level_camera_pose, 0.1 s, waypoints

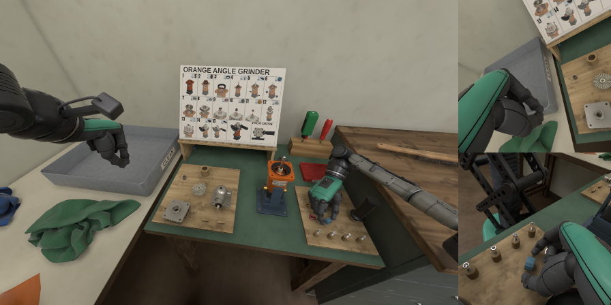R 328 498 253, 16 86 -48, -93 -2 -36, 19, tips 15 23 124, 15 71 126, 6 43 74, -10 40 66, -21 39 60. L -254 253 272, 0 100 1, 12 1 -99, 0, tips 14 -38 123, 19 -49 125, 7 -44 68, -10 -41 61, -22 -40 55. Base. Head 0 31. Camera 516, 0 64 77, 100 0 0
R582625313516586452407498464019t500500500i500500500m500500500r500500500l500500500 L437563318500600501512501401000t500500500i500500500m500500500r500500500l500500500 B500500500 E500500

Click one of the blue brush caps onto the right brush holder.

R582625313516586452407498464017t500502500i500496499m500499499l500500499 L437563318501600500512500401000t500495499i500499500r500499499 E504501
